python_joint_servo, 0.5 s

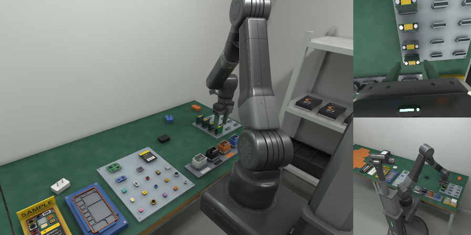R joints 30 43 98 0 39 -30, 411 -282 72, 0 0 -100, 0 -100 0, 61. Torso joints 475. Base. Camera -154 569 643, 63 -61 -48, -66 -74 6
arm.servo_j([0.531, 0.743, 1.712, 0.000, 0.682, -0.530])
arm.gripper.move(0.061)
torso.move(0.475)
base.move(0.000, 0.000, 0.000)

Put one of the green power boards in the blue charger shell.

arm.servo_j([0.531, 0.766, 1.714, 0.000, 0.659, -0.531])
arm.gripper.move(0.021)
